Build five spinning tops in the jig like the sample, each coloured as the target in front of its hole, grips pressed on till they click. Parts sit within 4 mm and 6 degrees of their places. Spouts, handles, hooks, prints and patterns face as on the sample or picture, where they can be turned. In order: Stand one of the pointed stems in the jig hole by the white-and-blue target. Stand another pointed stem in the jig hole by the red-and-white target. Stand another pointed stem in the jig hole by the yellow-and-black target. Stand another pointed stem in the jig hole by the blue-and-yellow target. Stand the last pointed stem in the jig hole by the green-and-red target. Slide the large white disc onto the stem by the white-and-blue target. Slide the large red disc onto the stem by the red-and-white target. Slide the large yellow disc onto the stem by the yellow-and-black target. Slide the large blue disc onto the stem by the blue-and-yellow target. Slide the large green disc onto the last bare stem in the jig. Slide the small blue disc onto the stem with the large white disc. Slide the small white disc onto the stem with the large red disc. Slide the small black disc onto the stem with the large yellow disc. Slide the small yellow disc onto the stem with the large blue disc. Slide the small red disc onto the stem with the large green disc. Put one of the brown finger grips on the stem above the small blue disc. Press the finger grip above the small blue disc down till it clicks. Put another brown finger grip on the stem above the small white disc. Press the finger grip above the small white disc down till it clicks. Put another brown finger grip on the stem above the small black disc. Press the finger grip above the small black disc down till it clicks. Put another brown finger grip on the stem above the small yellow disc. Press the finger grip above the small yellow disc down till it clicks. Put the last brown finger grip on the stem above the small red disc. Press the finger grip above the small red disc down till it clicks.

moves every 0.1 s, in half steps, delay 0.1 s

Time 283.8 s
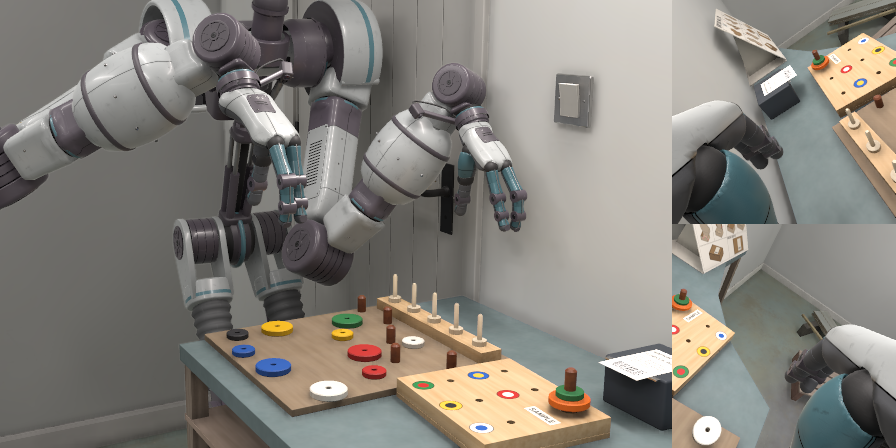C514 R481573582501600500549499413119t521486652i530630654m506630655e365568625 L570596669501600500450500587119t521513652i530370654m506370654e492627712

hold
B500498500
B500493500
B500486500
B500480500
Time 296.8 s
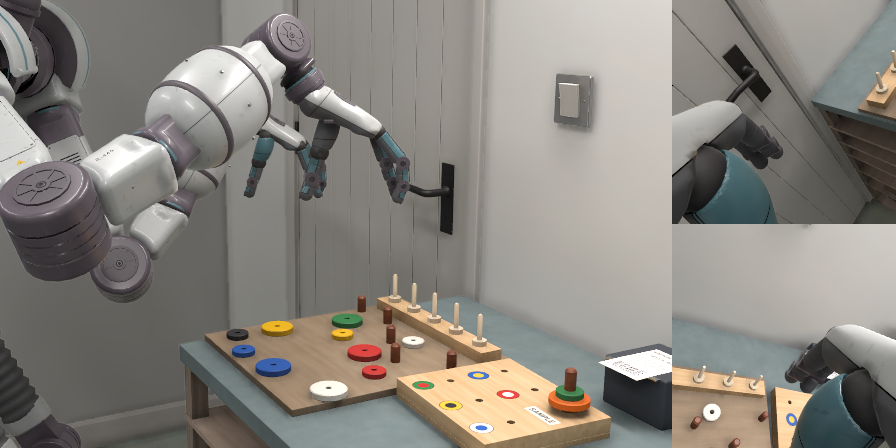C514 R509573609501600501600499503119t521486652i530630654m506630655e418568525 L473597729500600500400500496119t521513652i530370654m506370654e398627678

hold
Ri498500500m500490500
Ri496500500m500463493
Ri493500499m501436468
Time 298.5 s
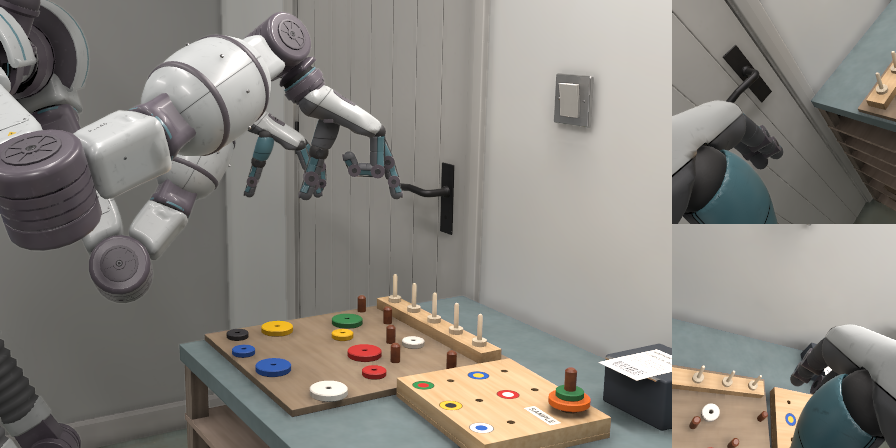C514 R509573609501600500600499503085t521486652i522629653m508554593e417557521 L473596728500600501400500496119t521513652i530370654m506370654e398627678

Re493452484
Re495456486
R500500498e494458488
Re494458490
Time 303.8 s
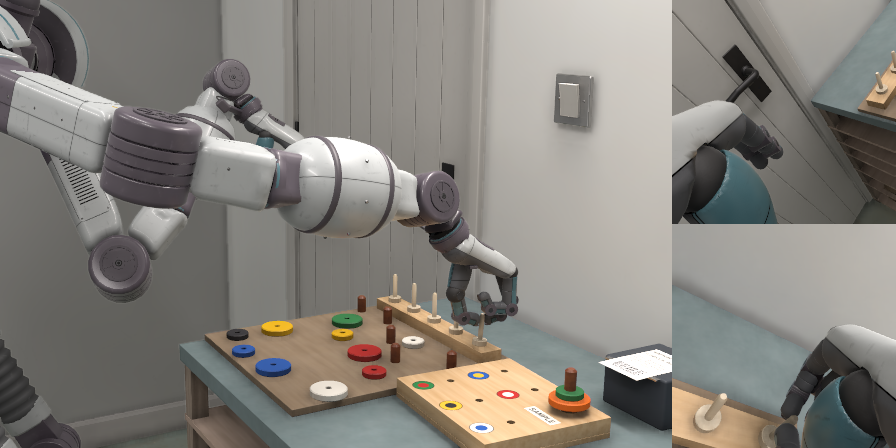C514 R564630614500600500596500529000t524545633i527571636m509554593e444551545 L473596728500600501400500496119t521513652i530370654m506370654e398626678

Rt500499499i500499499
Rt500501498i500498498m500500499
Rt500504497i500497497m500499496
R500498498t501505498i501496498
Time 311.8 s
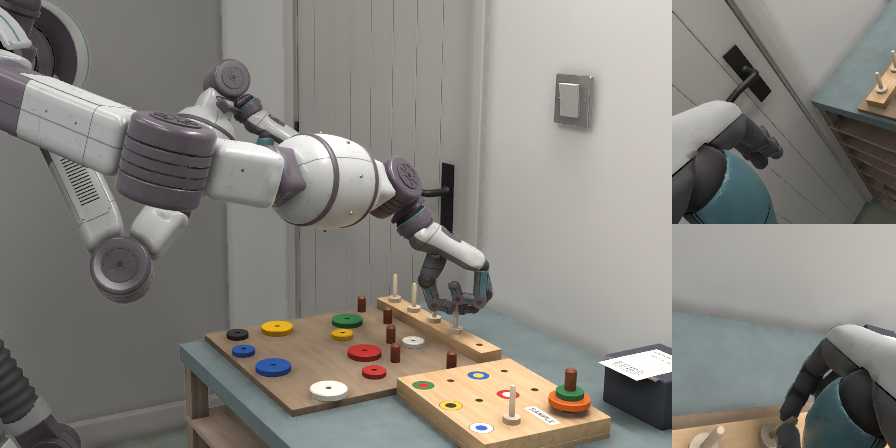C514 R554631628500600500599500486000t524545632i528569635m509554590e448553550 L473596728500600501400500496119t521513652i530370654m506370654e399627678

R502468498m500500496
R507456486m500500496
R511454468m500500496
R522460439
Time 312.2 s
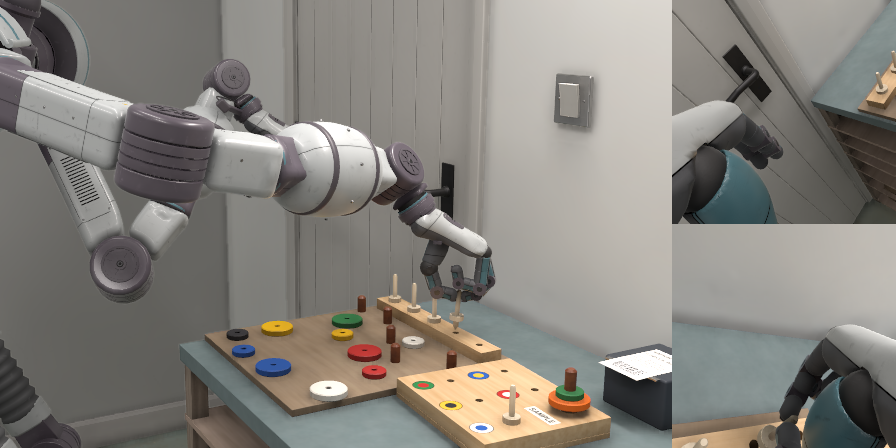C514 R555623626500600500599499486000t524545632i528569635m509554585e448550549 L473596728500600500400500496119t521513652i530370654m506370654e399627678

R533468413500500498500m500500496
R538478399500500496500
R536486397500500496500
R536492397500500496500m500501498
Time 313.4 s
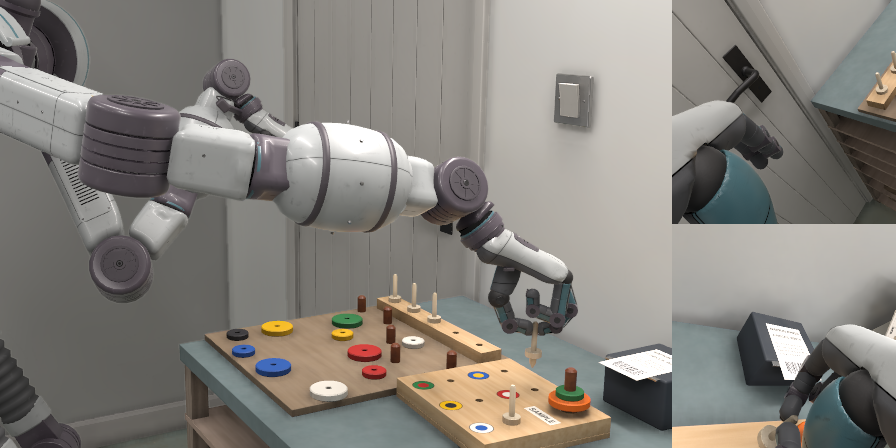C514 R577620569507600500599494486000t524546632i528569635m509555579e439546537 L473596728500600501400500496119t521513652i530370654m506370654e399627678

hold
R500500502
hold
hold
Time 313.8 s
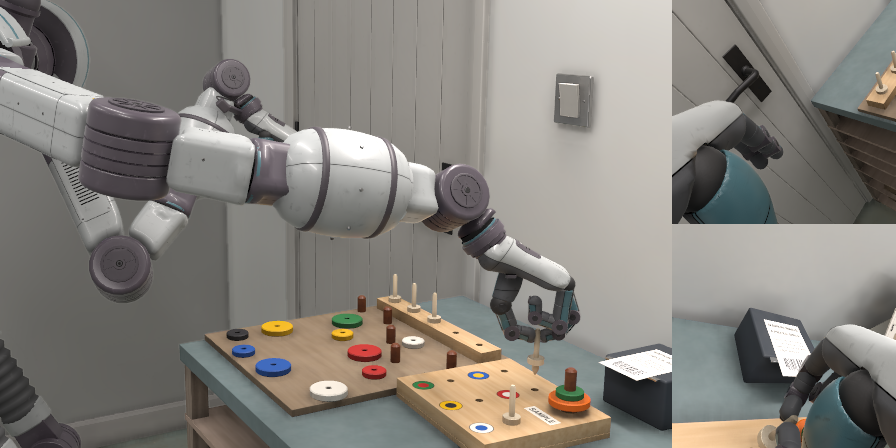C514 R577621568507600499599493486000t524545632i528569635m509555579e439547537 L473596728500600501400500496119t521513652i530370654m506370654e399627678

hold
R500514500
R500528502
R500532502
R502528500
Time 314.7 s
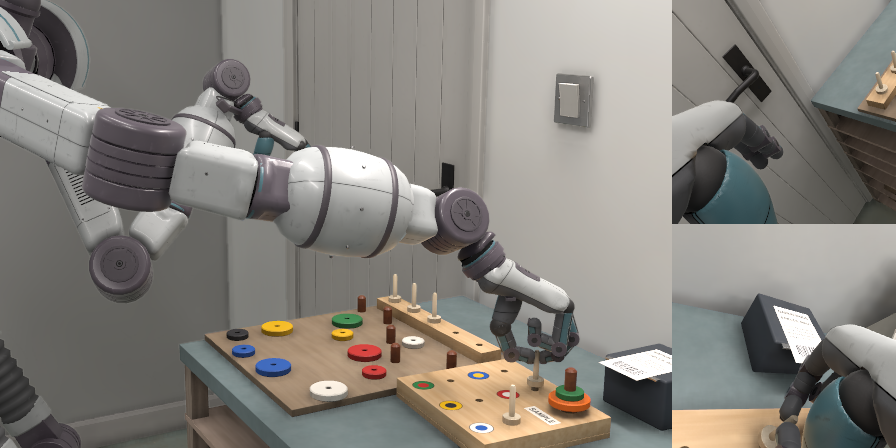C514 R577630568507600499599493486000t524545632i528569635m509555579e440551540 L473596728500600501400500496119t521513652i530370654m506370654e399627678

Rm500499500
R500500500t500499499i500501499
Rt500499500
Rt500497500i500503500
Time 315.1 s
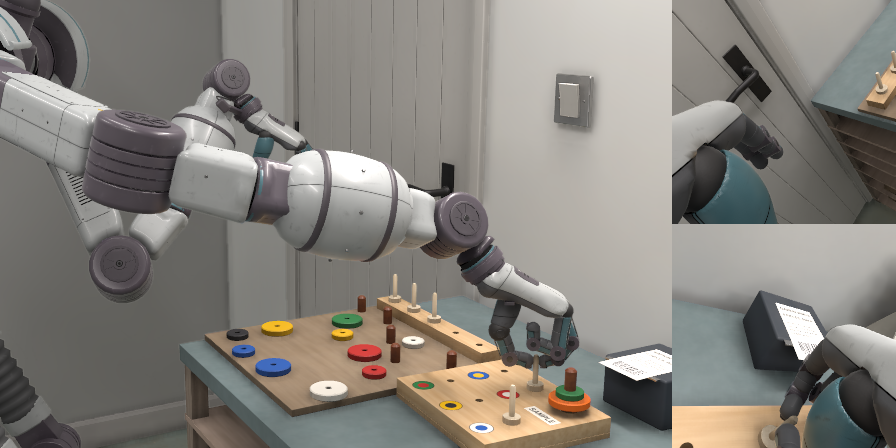C514 R577631568507600499599493486000t524544632i528571635m509555579e440552540 L473596728500600501400500496119t521513652i530370654m506370654e399627678

Rt500496500i499504500
Ri499505500m500500503
Rt500499500i499503500m500500507
R500492500t500500501m500500507
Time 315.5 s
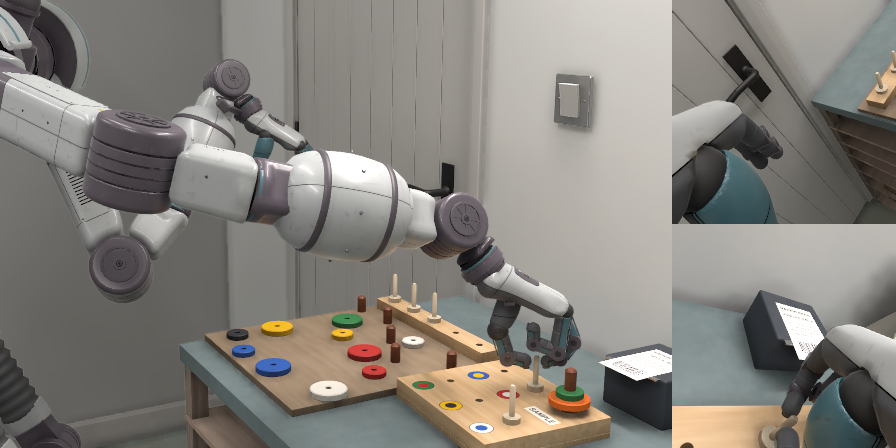C514 R577631568507600499599493486004t524540632i527575635m509555580e440552540 L473596728500600501400500496119t521513652i530370654m506370654e398627678

R500478500t500500501m500500508
R496460510i500501501m500500507
R487446532
R478446559500500502500m500500503
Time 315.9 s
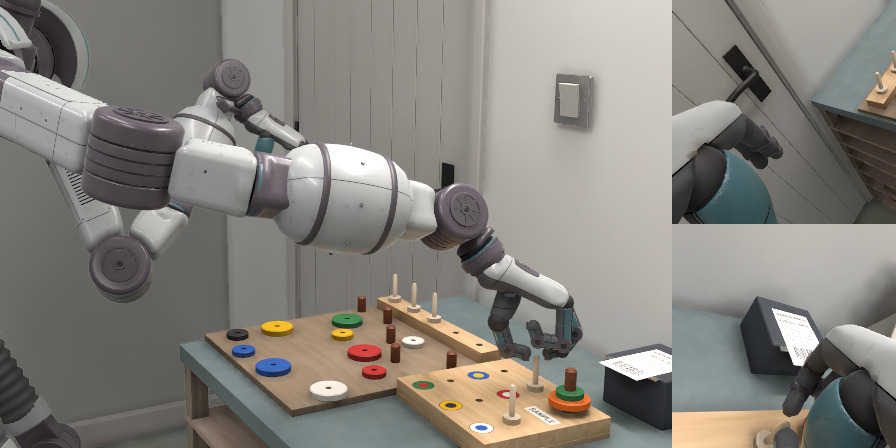C514 R577627568507600499599493486005t524540633i527576635m509554590e440550538 L473596728500600501400500496119t521513652i530370654m506370654e399627678

R467460583
R460478599500498504500
R460486603500498504500
R460490603500498504500
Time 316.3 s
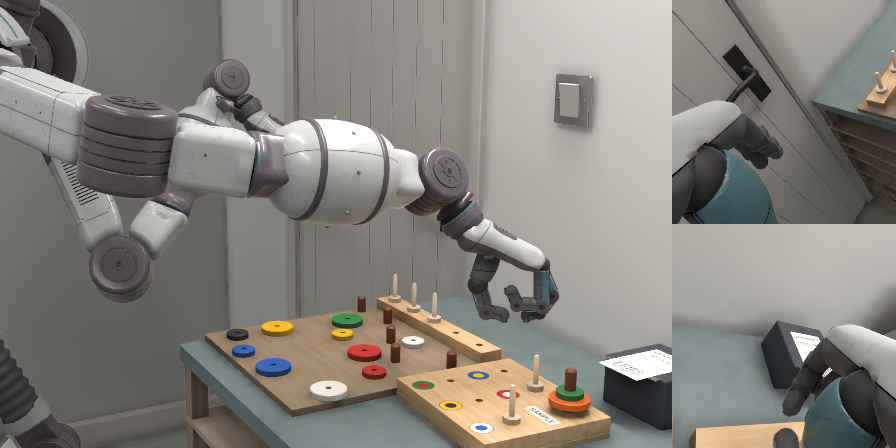C514 R570618585506600499599494486005t524540633i527577636m509554593e439546537 L473596728500600500400500496119t521513652i530370654m506370654e398627678

R458496603
R456498604502498504500e519496523
R456502604
R458502603500498504500
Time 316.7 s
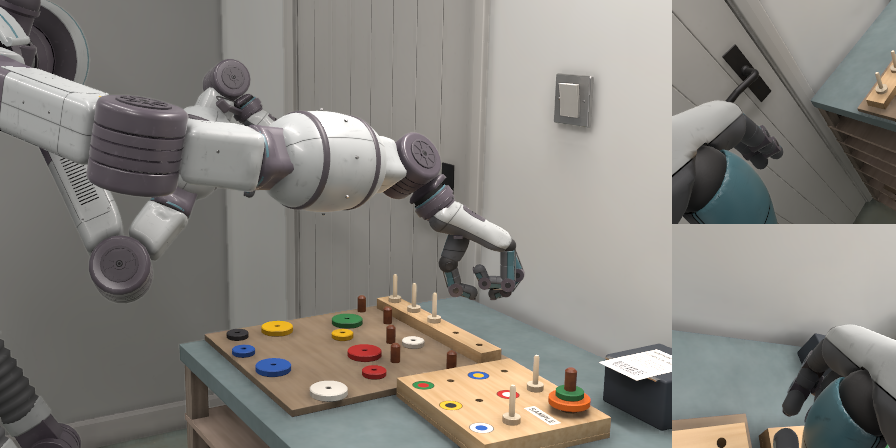C514 R561617608504600500599496487005t524540633i527577636m509554593e442546540 L473596728500600501400500496119t521513652i530370654m506370654e398627678

R458510603500498506500
R462510599
R462516595
R467522579500498504500
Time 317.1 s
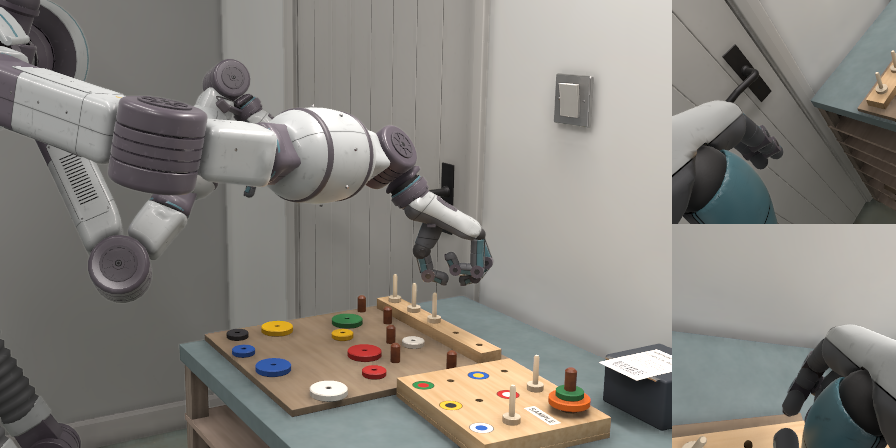C514 R552618630502600500599498488005t524540633i527577636m509554593e447548548 L473596728500600501400500496119t521513652i530370654m506370654e398626678

R480524551
R489520526
R496512508
R500504500502500500500
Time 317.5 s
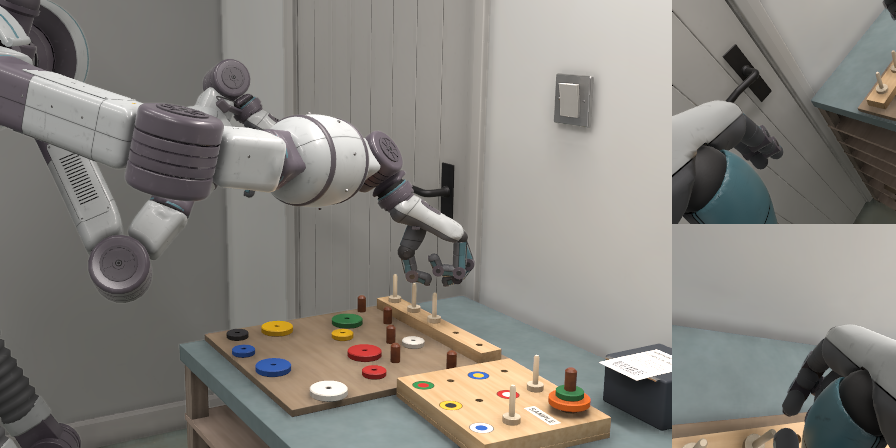C514 R547622642500600499599500489005t524540633i527577636m509554593e450551554 L473596729500600501400500496119t521513652i530370654m506370654e398626678

R500500500
hold
hold
R500510500
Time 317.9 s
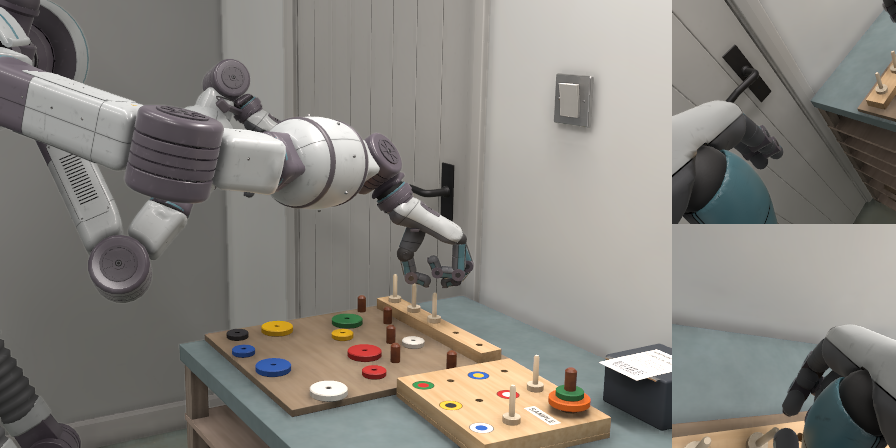C514 R546623642500600500599500489005t524540633i527577636m509554593e450551554 L473596728500600501400500496119t521513652i530370654m506370654e398626678

R500520502
R500528502
R500528500t500502501i500498500
R500526498t500505500i500495500
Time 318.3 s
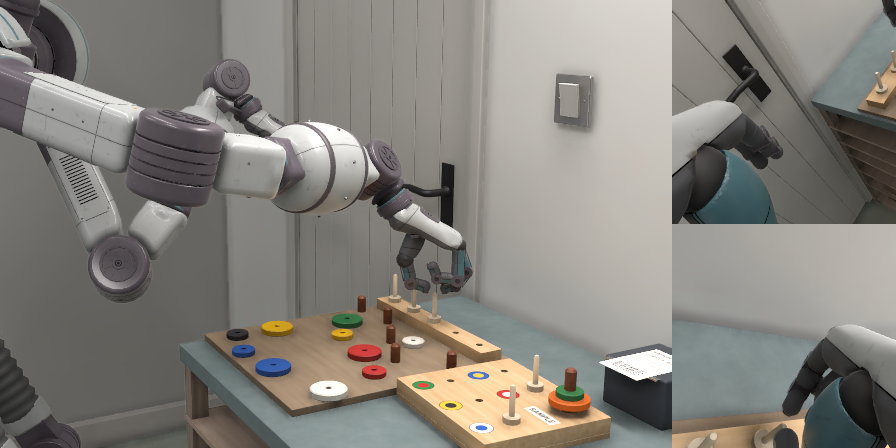C514 R546626643500600500599500489005t524540633i527577636m509554593e450553554 L473596728500600501400500496119t521513652i530370654m506370654e398626678

R500520500i500495500
Rt500504500i501495500
Rt500503500i501495500
Rt500499500i500497500
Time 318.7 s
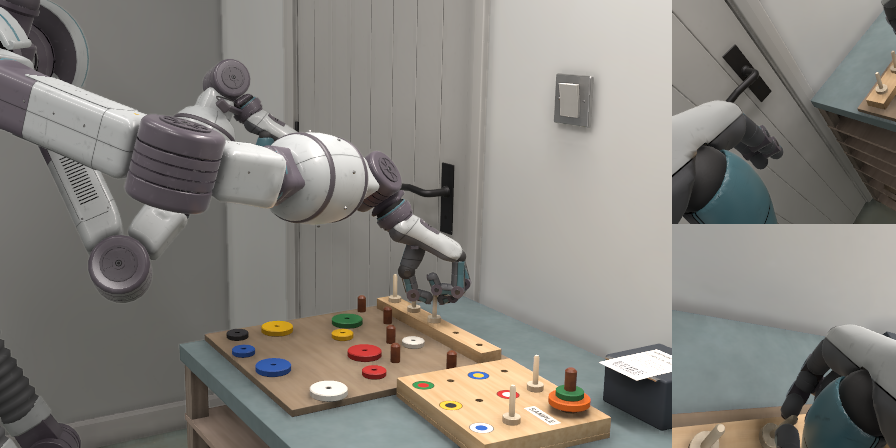C514 R546631643500600500599500489000t524545633i527572636m509554593e450555555 L473596728500600501400500496119t521513652i530370654m506370654e398626678

Rt500500499i500498499
Rt501503497i501497497m500500497
Rt501505497i501496497m500499496
R500498500
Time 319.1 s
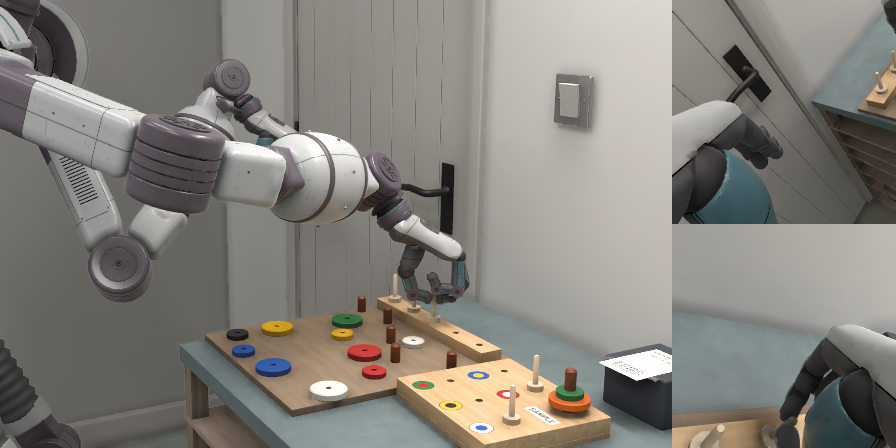C514 R546631643500600500599500489000t524544633i527569635m509554592e450555555 L473596728500600501400500496119t521513652i530370654m506370654e398626678

R500486500t501505498i501496498m500500496
R500472498t501505499m500500496
R501460484m500500496
R503456466m500500496
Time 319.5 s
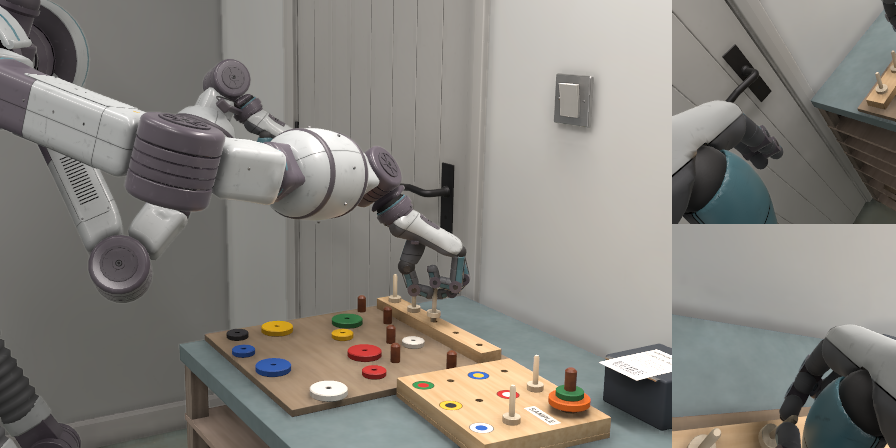C514 R547627642500600500599500489000t524546632i528569635m509554586e450553554 L473596728500600500400500496119t521513652i530370654m506370654e398626678

R508460436
R509468412500502498500m500500496
R510478398
R510484394500500498500
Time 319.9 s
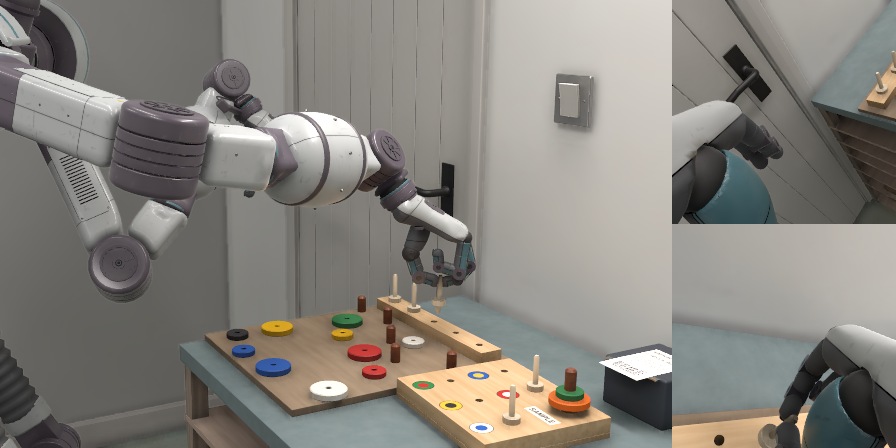C514 R548619630501600500599499488000t524546633i528569635m509554582e446549546 L473596728500600500400500496119t521513652i530370654m506370654e398626678

R512488394500500498500m500502498e458480444
R512492394500502498500
R512492394500502498500
R510494394498502496500
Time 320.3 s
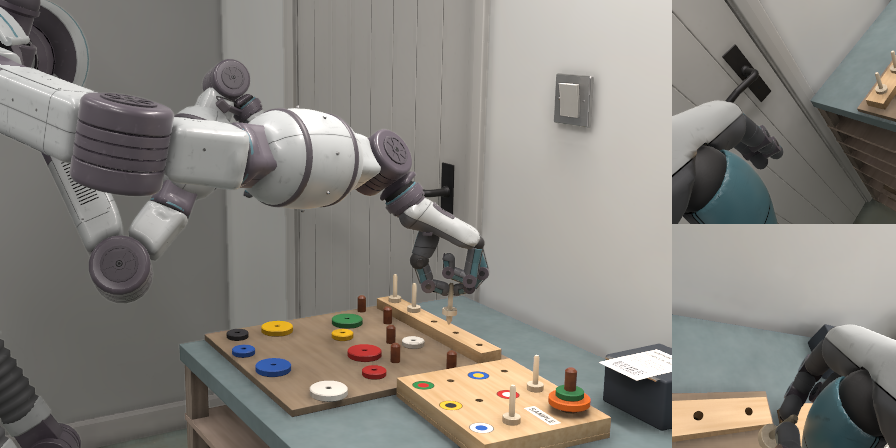C514 R550616607503600500599497488000t524546633i528569635m509555579e437545534 L473596728500600500400500496119t521513652i530370654m506370654e398627678

R510498394
R510502394500502498500
R510504394500502496500
R510508394e465492471
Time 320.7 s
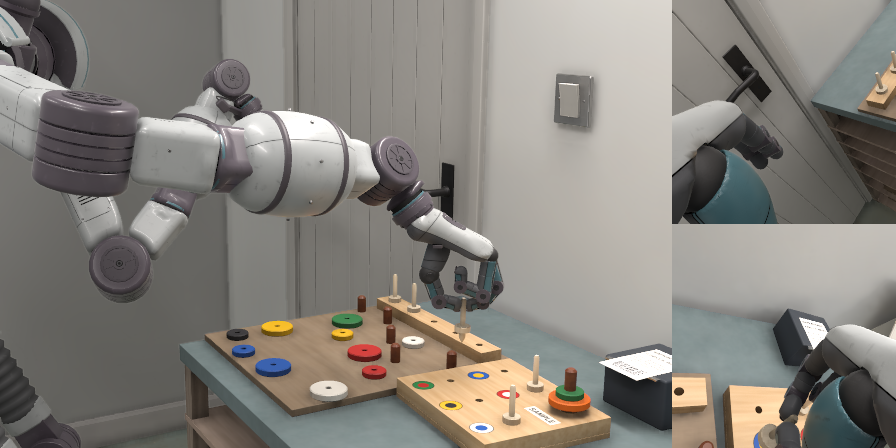C514 R553616584505600499599495487000t524546633i528569635m509556579e428544525 L473596728500600500400500496119t521513652i530370654m506370654e399627678

R510512402e473492477
R509516412500502498500e479498483
R506522438
R505520466500500498500
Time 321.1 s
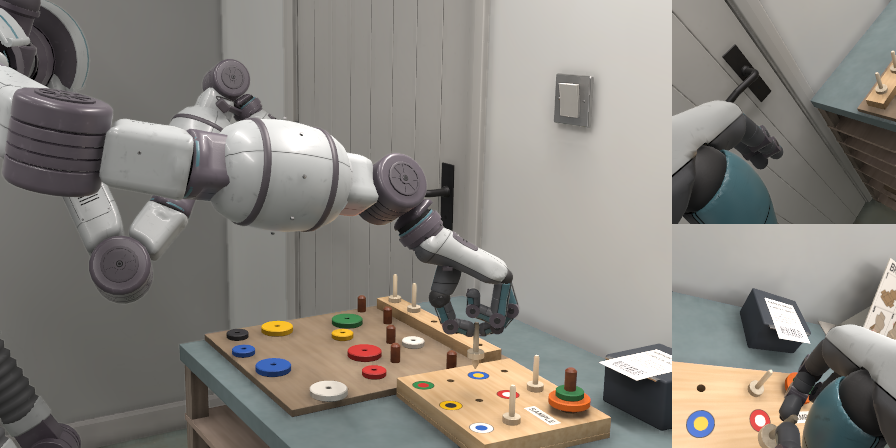C514 R555618562506600499599494486000t524546633i528569635m509556579e422543520 L473596728500600500400500496119t521513652i530370654m506370654e399627678

R502514488
hold
hold
hold
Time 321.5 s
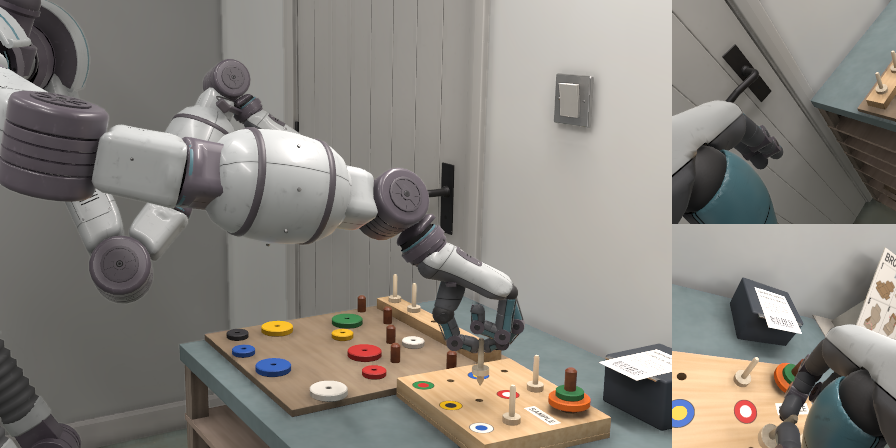C514 R556621557507600499599493486000t524546633i528569635m509556579e421544520 L473596728500600501400500496119t521513652i530370654m506370654e399627678

R498516502
R498528502
R500532502
R502526500
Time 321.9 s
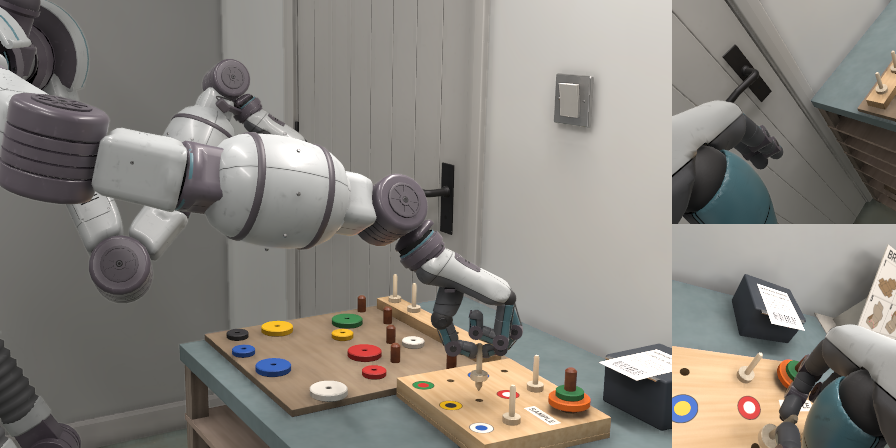C514 R555624558507600499599493486000t524546633i528569635m509556579e421545520 L473596728500600501400500496119t521513652i530370654m506370654e398627678

R500528500
R498528500t501503499i500497499
R500518500t500501500i500499500
Rt500499500i500500499
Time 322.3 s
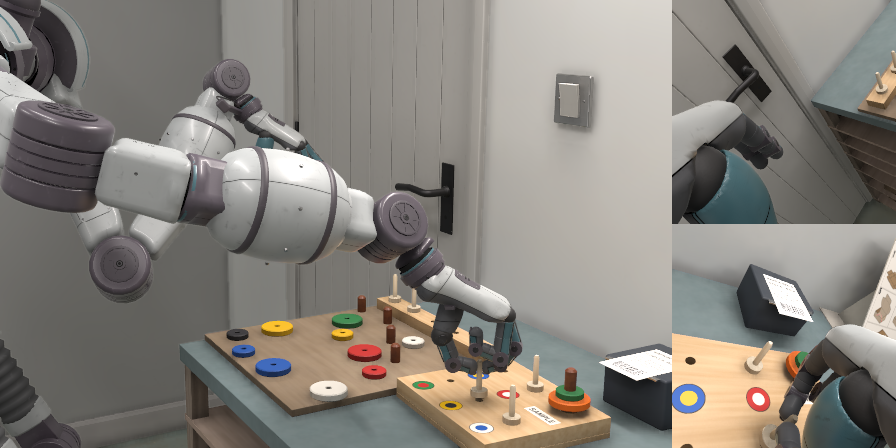C514 R555630558507600499599493486000t524546633i528569635m509556579e422548521 L473596728500600501400500496119t521513652i530370654m506370654e399627678

R500500500i500501500
Rt500499500
Rt500499500i500501500
Rt500497500i500503500
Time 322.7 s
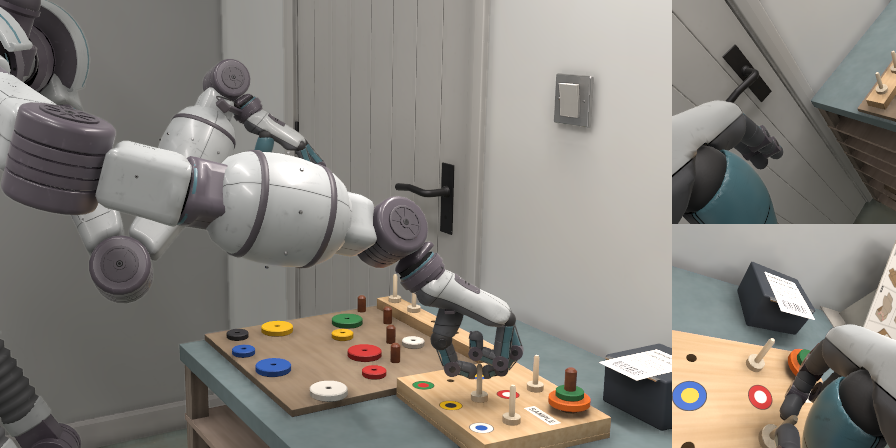C514 R555631558507600499599493486000t524544633i528571636m509556579e422548521 L473596728500600501400500496119t521513652i530370654m506370654e399627678

Rt500494500i499506499m500499504
Rt500496500i499505500m500500507
Rm500500507
R500494500m500500508
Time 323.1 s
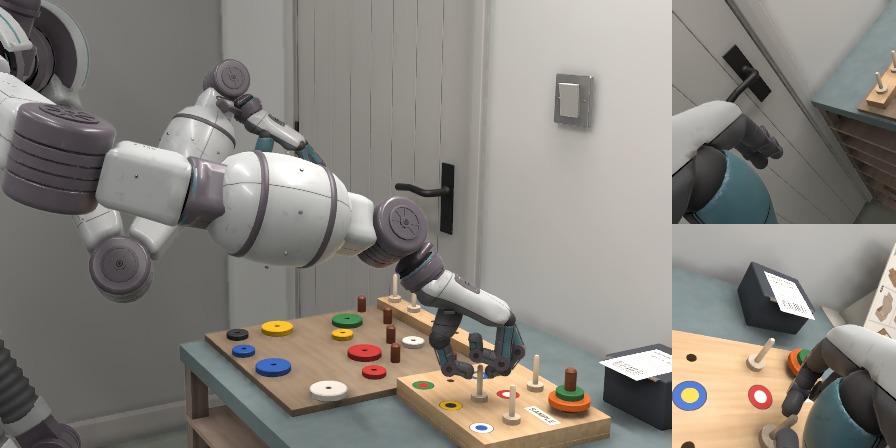C514 R555631558507600499599493486005t524540633i527576635m509555583e422548521 L473596728500600501400500496119t521513652i530370654m506370654e399627678

R500480500m500500506
R498460508m500499505
R495444528
R492444558m500500502
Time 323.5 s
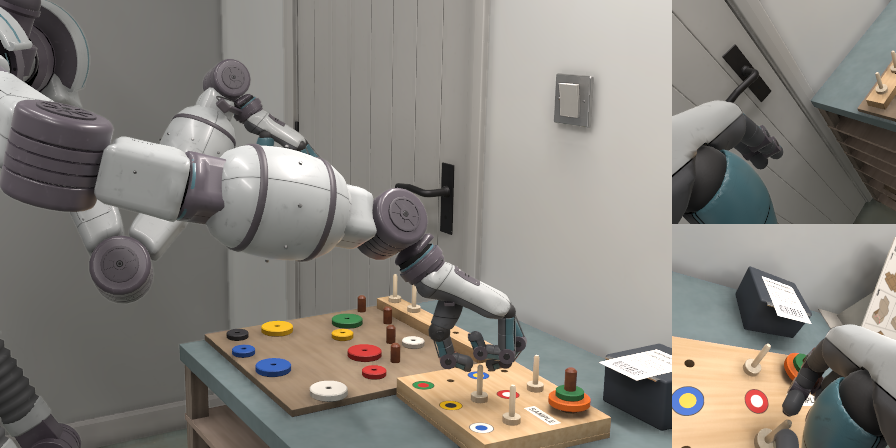C514 R555627558507600499599493486006t524539633i527577635m509555591e421546521 L473596728500600501400500496119t521513652i530370654m506370654e399627678

R487460586500498502500
R484476601e527490519
R484484605500498504500
R484488605
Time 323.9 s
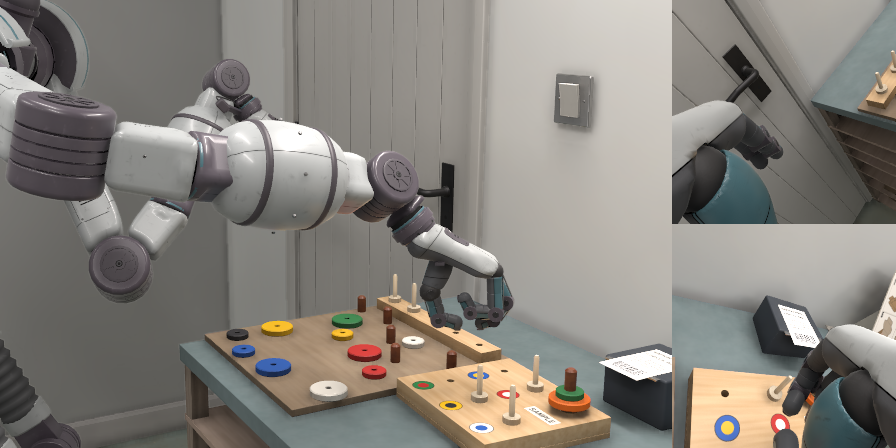C514 R552617575507600499599493486006t524539633i527577635m509555593e424544522 L473596728500600501400500495119t521513652i530370654m506370654e398627678

R482492605
R482494607500500504500
R482496607500498504500
R482498607
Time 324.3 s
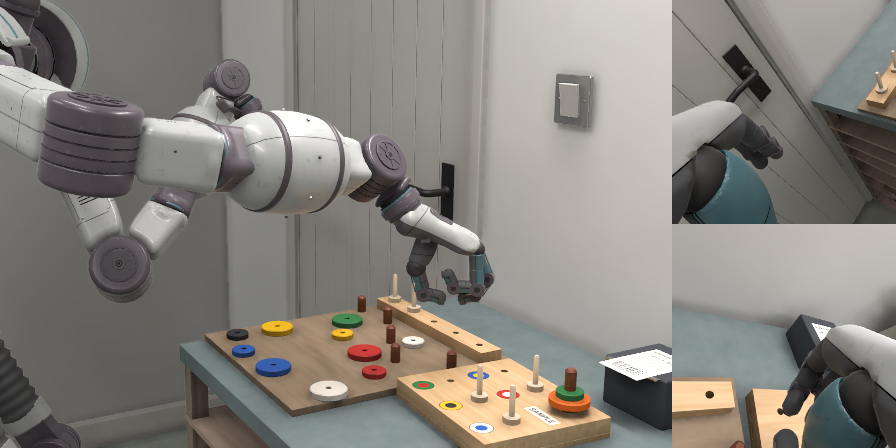C514 R548615598505600499599495487006t524539633i527577635m509555593e431545529 L473596728500600501400500496119t521513652i530370654m506370654e398627678

R482502607500498502500e542504546
R482504607
R484504605500498504500
R482508605
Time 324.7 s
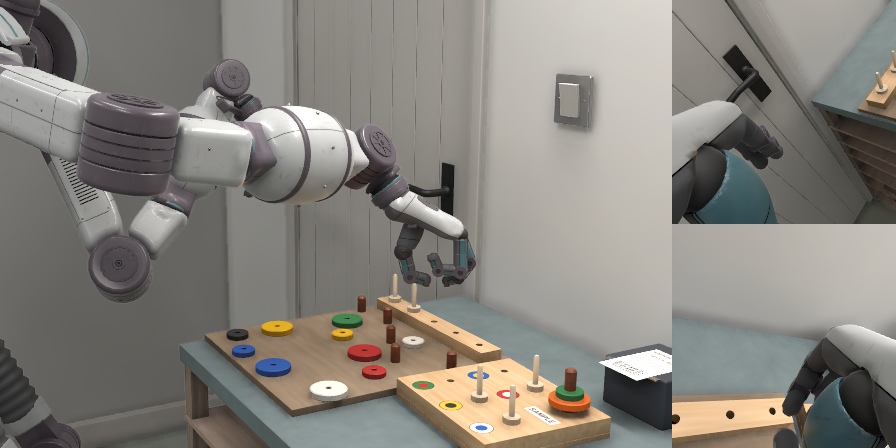C514 R544615622503600499599497488006t524539633i527577635m509555593e440546538 L473596728500600501400500496119t521513652i530370654m506370654e398626678

R482510607
R482514603500500502500
R484520595
R487524578502498502500
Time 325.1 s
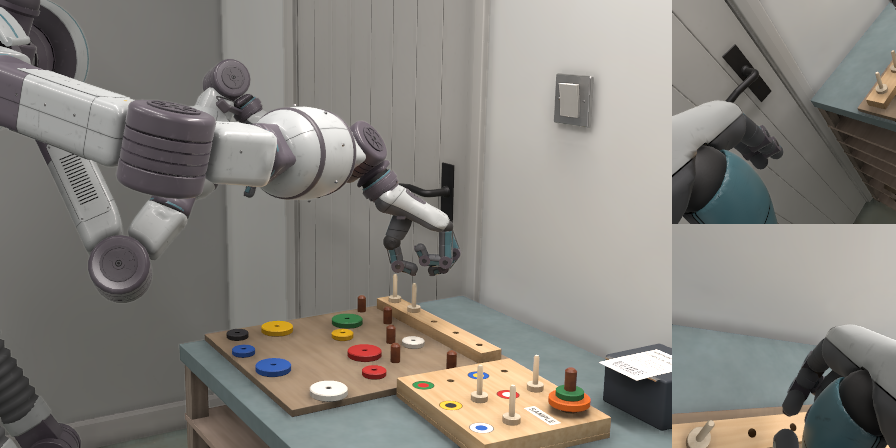C514 R540618645501600499599499489006t524539633i527577635m509555593e449550552 L473596728500600501400500496119t521513652i530370654m506370654e398627678

R490526550
R495520524
R498510508500500500500
R500502502
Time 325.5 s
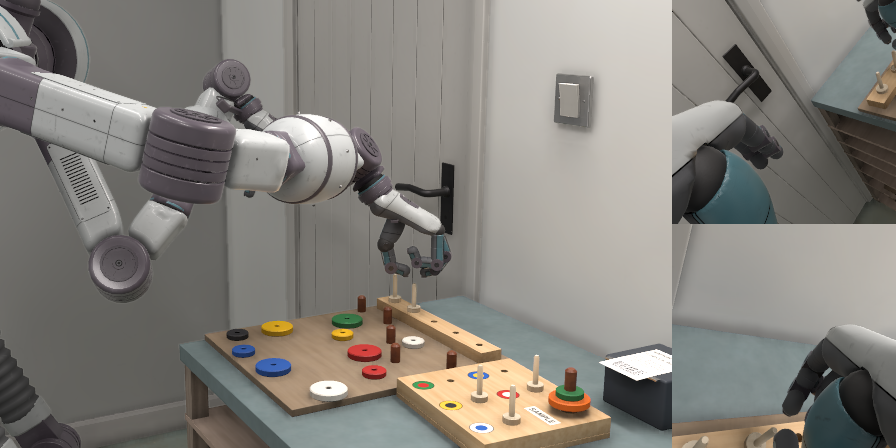C514 R538623657500600500599500490006t524539633i527577635m509555593e454553560 L473596728500600501400500496119t521513652i530370654m506370654e398626678

hold
hold
R500510500
R502518500
R502526500
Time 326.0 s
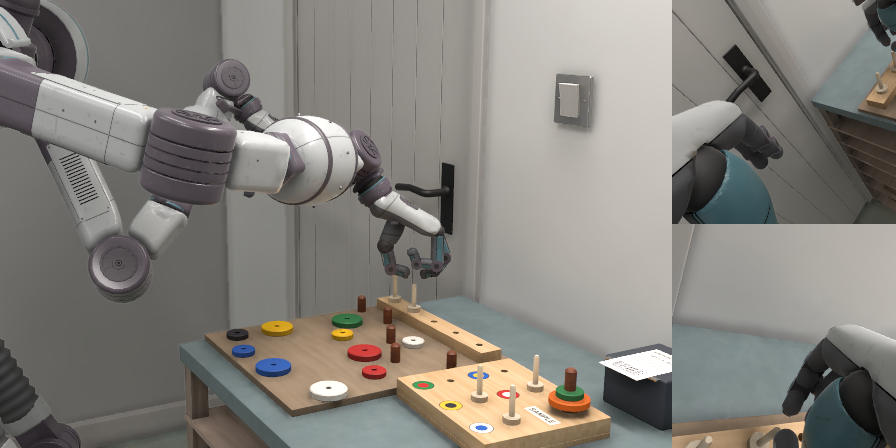C514 R538624657500600500599500490006t524539633i527577635m509555593e454553560 L473596728500600501400500496119t521513652i530370654m506370654e398626678

R500530500t500502500i500498500
R498528500t500505500i500495500
R500518500
Rt500504500i500495500
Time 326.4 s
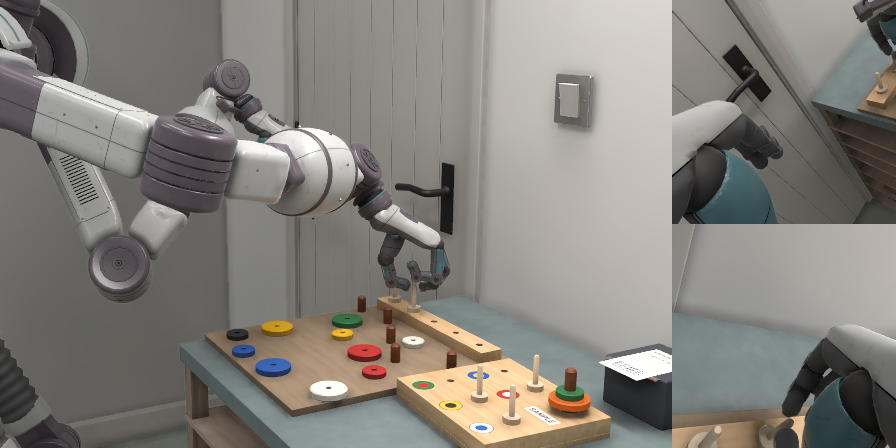C514 R538630657500600500599500490003t524541633i527575635m509555593e453556561 L473596728500600501400500496119t521513652i530370654m506370654e398627678

R500502500i501495500
Rt500502500i501495500
Rt500499499i500499499
Rt500502499i500498498m500500498
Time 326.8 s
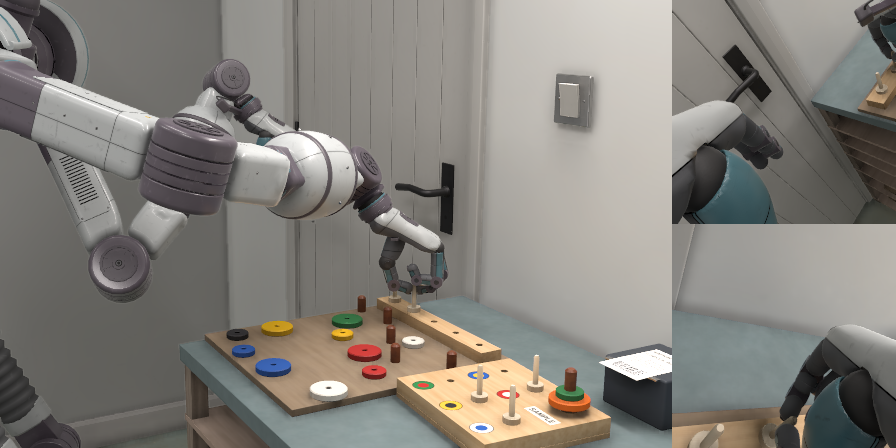C514 R538631657500600500599500490000t524544633i527569636m509555593e453557561 L473596728500600501400500496119t521513652i530370654m506370654e398626678

Rt501504497i501497497m500499496
R500498500
R500484500t501505498i501496498m500500496
R502468498m500500496
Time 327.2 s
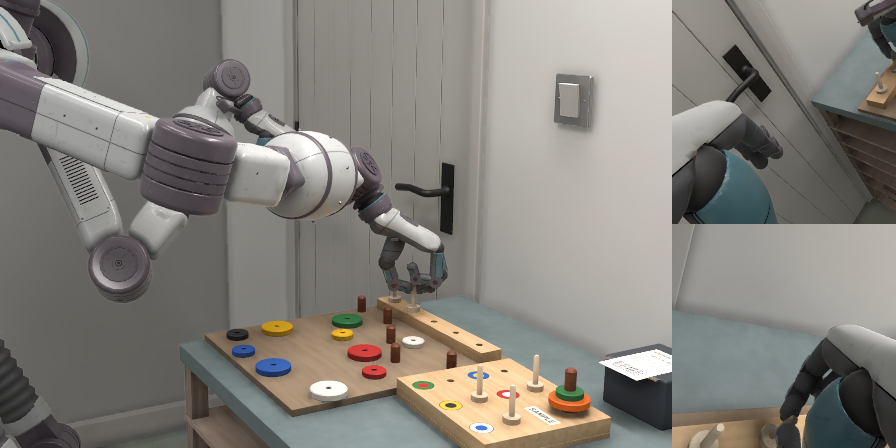C514 R538631657500600500599500490000t524545632i528569634m509554590e453557561 L473596728500600501400500496119t521513652i530370654m506370654e398626678

R507456484m500500496
R513456464t501504499m500500496
R526462437500500498500m500500496
R537470411500502498500
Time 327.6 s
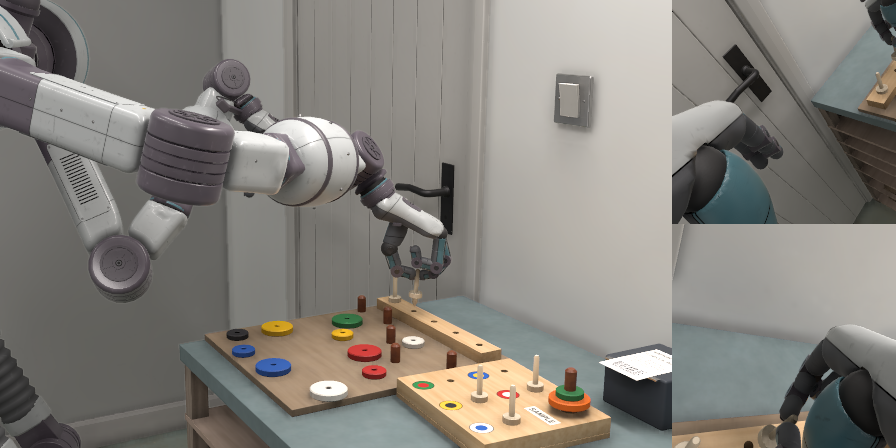C514 R540622654500600500599500490000t524546632i528569635m509554585e453553558 L473596729500600500400500496119t521513652i530370654m506370654e398626678

R542478399500502498500m500500496
R542484397500502498500
R542490399500502496500e474482457
R544492400m500502499
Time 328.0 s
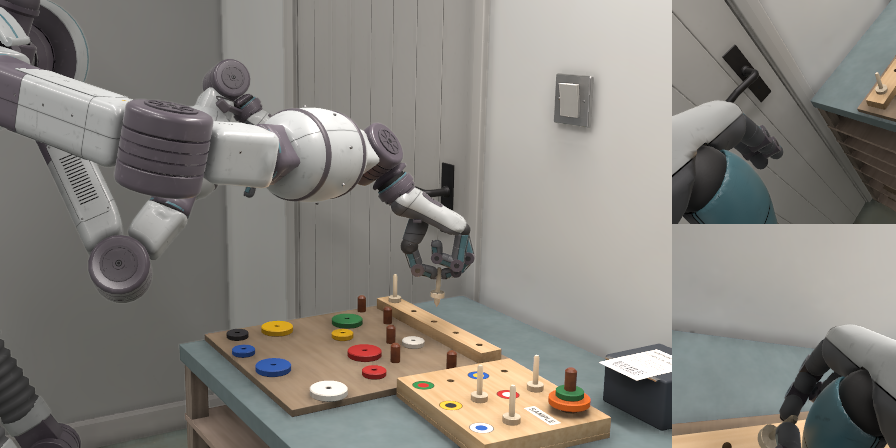C514 R548617633502600500599498488000t524546632i528569635m509554580e447549548 L473596728500600500400500496119t521513652i530370654m506370654e398626678

R544494400500502496500
R542498397500502496500
R542502397498502496500
R542506399
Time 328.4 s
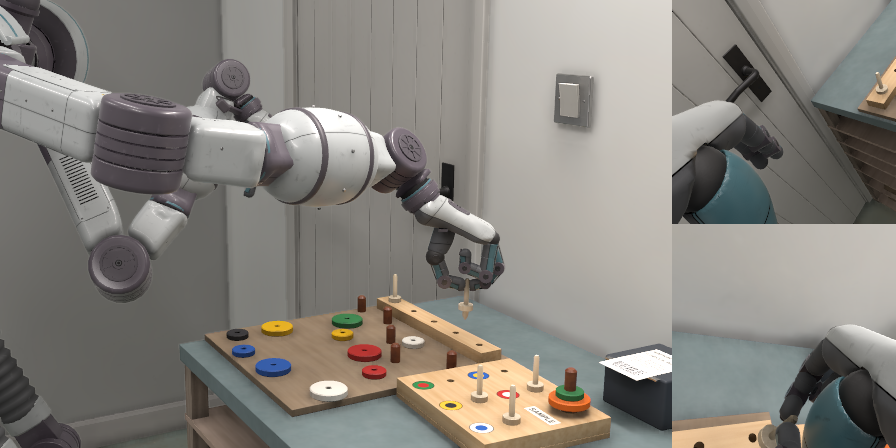C514 R558616611504600500599496487000t524546632i528569635m509556579e442546540 L473596728500600500400500496119t521513652i530370654m506370654e398626678

R540512403500502496500
R535518415500502496500
R524522439
R513522464
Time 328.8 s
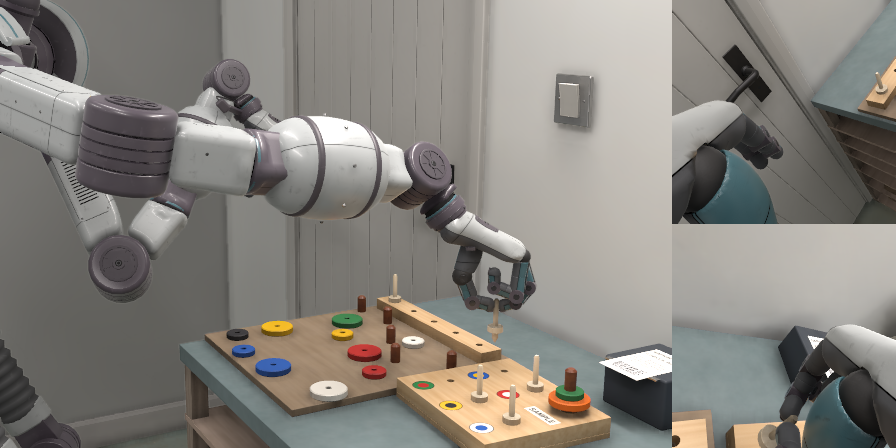C514 R567618590506600499599494486000t524546632i528569635m509556579e439547537 L473596728500600500400500496119t521513652i530370654m506370654e398626678

R505514486
hold
hold
hold
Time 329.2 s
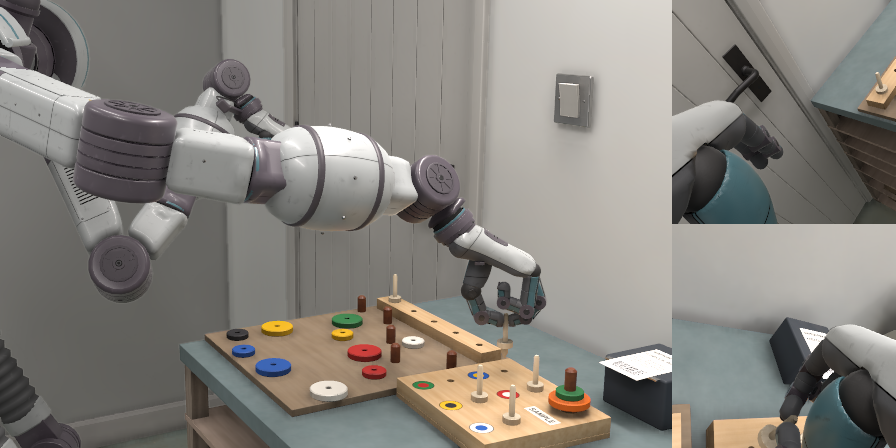C514 R569621585507600499599493486000t524546632i528569635m509556579e438548536 L473596728500600501400500496119t521513652i530370654m506370654e398626678

R502516500
R502528502
R500532502
R502528500
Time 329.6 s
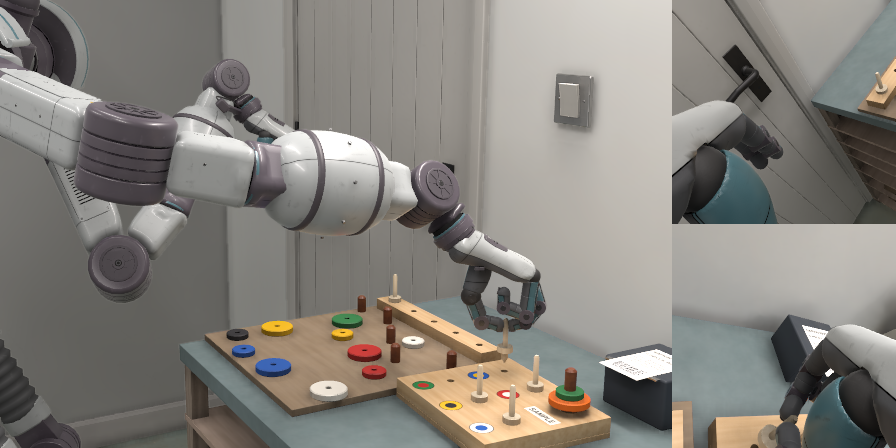C514 R569624586507600499599493486000t524546632i528569635m509556579e439549537 L473596728500600501400500496119t521513652i530370654m506370654e398626678

R500528500
R498526500t501503499i500496499
R500516500t500501500i500499500
R500508502t500499500i500501500
